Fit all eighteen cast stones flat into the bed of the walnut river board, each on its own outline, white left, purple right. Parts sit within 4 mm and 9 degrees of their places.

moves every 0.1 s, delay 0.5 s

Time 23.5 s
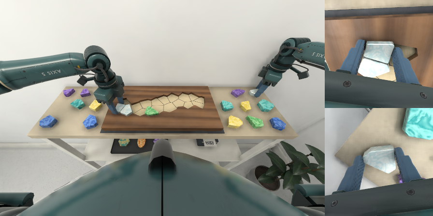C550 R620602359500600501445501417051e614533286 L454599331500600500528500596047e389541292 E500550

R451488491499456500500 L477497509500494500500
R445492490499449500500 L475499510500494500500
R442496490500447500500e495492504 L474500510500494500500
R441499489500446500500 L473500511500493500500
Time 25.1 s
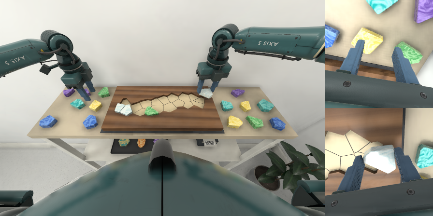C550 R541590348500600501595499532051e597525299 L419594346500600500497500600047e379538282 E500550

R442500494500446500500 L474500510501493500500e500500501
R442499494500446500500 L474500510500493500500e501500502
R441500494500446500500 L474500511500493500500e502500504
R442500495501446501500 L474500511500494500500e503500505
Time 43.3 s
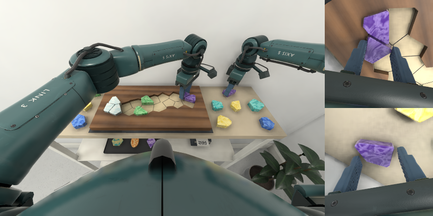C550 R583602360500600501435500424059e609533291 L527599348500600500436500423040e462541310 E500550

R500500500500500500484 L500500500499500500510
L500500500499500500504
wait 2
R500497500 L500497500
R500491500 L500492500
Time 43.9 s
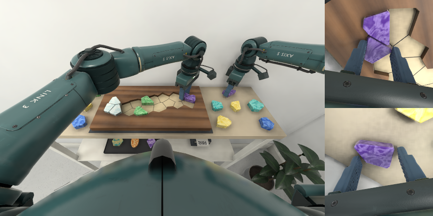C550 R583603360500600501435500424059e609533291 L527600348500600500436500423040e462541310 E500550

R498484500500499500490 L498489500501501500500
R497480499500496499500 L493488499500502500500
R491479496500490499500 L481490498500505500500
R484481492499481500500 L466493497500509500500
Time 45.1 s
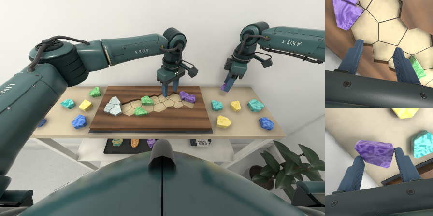C550 R572590355500600501478501403051e608527291 L502594346500600500420500441054e430538312 E500550

R469500485500462500500 L431501493499519501500
R469500486499462500500 L431501493499519501500
R468500486499462500500 L432500492500519500500
R468501486500462501500 L432501492500519500500
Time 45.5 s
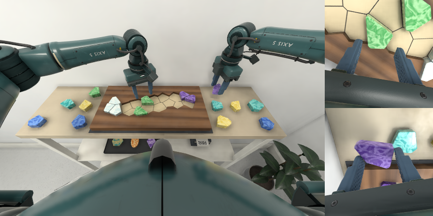C550 R558590350500600500533500406051e605526293 L473594343501600501406501465054e404538303 E500550

R471502487500465501500 L437502493500518501500
R475503488500469500500 L444503494500516501500
R481504491500477500500e488498507 L458504496500512501500
R489504495500487500500 L475504497500507501500
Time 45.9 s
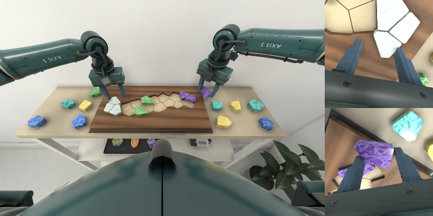C550 R544590344500600500579500439051e600526297 L444594341501600500400501493054e384539288 E500550

R495503498500494500500 L489503499
hold
L500500500
hold
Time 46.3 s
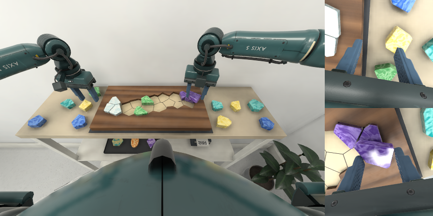C550 R533591338500600500599500484051e595527301 L418595338501600501402501517054e375539274 E500550

hold
R500503501500499501500 L501504500499500499500
R500507502500498501500 L501508500
R500510501500498500500 L500511500
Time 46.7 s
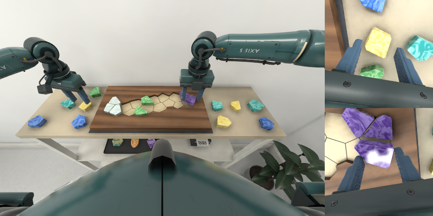C550 R530592338500600500600500493051e594527301 L413596338500600501402500521054e374540273 E500550

R500511500 L500513499
R500511499 L500512499
R500510500 L500510500
R500507500 L500507500
R500504500 L500505500
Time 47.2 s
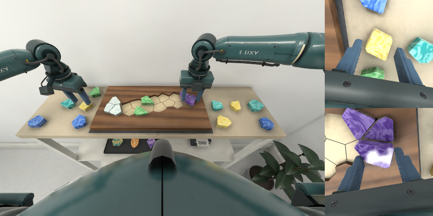C550 R530595338500600500600500495051e594528301 L413599338501600500402501521054e374540273 E500550

R500502499
hold
hold
hold
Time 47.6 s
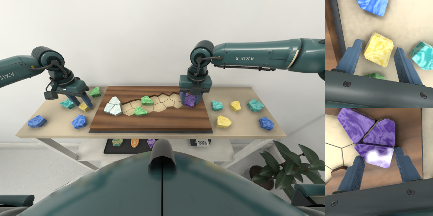C550 R530599338500600500600500495051e594530302 L414603338501600500402501521054e374542273 E500550

R500501500499500500510 L500500500500500500483
R500501500499500500504
hold
hold
hold
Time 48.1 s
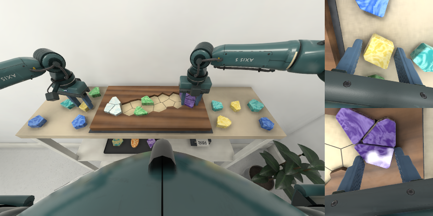C550 R530599338500600500600500495051e594531302 L414604338501600500402501521054e374542273 E500550

hold
R500497500 L500496500500500500490
R500492500 L500490500
R502488500 L501484500500498500500
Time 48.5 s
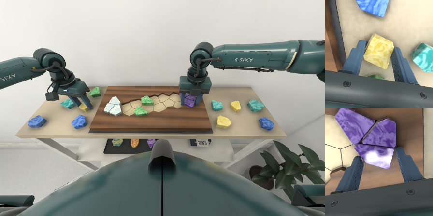C550 R530599338500600499600500495055e594531302 L414604338501600500402501521043e374542273 E500550

R505488499 L503480500500495500500
R514490496501501500500 L510479500500487500500e501490504
R527493492500502500500 L518481500500475500500
R540496488500503500497 L525485500500464500500
R548498486500503500500 L530490499499456500500
R551499485500503500500 L532494499499453500500
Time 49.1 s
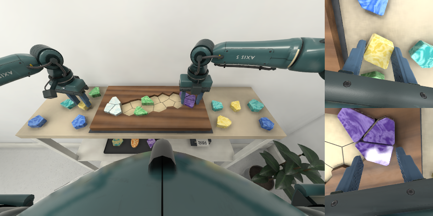C550 R531596338500600499600500495055e595529301 L414599338501600500402501519043e374540273 E500550

R552500484500504500500 L534497500500451500500
R552500484500504499500 L534500500500450500500
R553500484499503499500e529503459 L533501500500450500500e514497516
R552500484499503500500e525504458 L532500499500451500500
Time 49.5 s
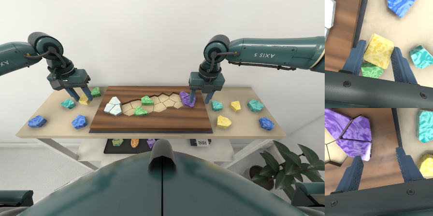C550 R544593334500600500600500492052e608529291 L422592337501600500402501478043e377538278 E500550

R552500484500504500500e522508457 L533499499500451500500
R553501484500504499500e520509455 L534500500501450500500
R552501485500503499500 L533501500501450500500
R549502486500503500500 L531502500500453500500
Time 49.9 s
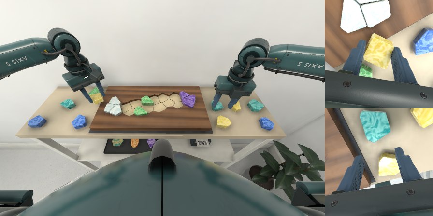C550 R566593327500600501599500486052e623531274 L436591337500600499442500418043e382537286 E500550

R543503486499503500500 L527503500500459500500
R532504490 L520504500500469500500
R519503495500501499500 L511504500500481499500
R508502498 L505503500500491499500
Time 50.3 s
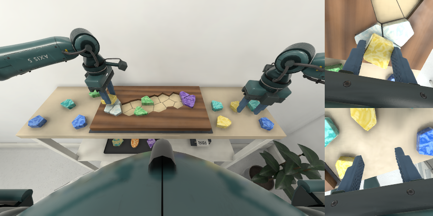C550 R589593319500600501598500481052e631534255 L451591337500600500511500401043e390537293 E500550

R503501499
hold
hold
R499500500
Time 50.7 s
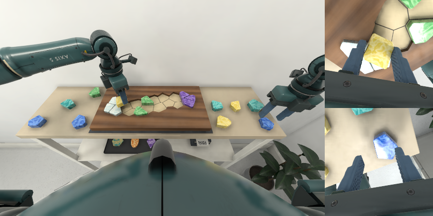C550 R605595314499600500598501478052e633537245 L461592336500600499561500421043e396538298 E500550

hold
hold
R499500500
hold
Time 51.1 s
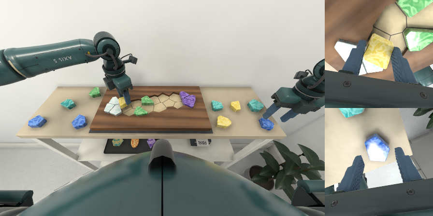C550 R607595314500600500598500478052e633537244 L462593336501600500565499424043e396538298 E500550

hold
hold
R500504500 L500503500500500501500
R500509500 L500507500
R500512500 L500510500
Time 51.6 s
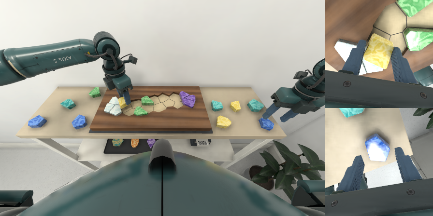C550 R606595314500600500598500478052e633537244 L462593336501600499565499424043e396538298 E500550

R500513500 L500511500
R500512500 L499511500
R500511500 L500510500
R500508500 L500507501
R500504500 L500504501
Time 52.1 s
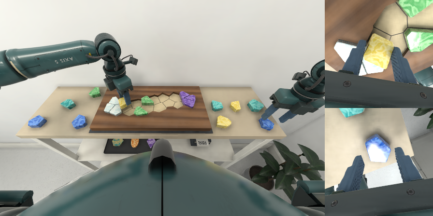C550 R606598314500600500598500478052e633538244 L462595336500600499565500424043e396539298 E500550

L500502500
L500501500
hold
hold
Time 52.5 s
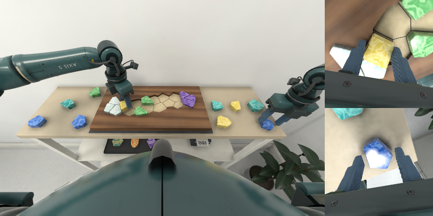C550 R606603314500600500598500478052e633538245 L462599336500600499565500424043e396541298 E500550

hold
R501500500
hold
R501500500
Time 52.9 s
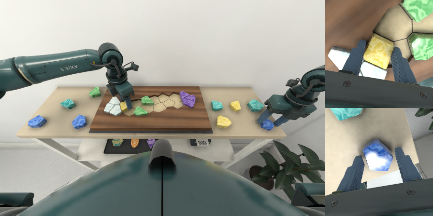C550 R606603314500600500598500478052e633538245 L462600336500600499565500424043e396541298 E500550

hold
hold
hold
R500500500500500501484 L500500500500500500510
L500500500500500500504
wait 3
